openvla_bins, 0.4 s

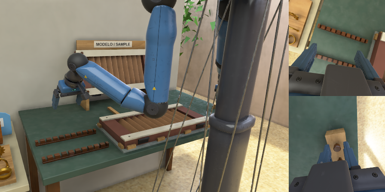R 540 38 1687, -5 95 29, 84 -12 53, 32. L -329 31 1001, -39 68 62, 76 -15 64, 94. Base. Camera 558, 5 -95 -30

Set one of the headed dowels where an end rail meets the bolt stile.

128 128 128 128 128 128 1 128 128 128 128 128 128 255 128 128 128
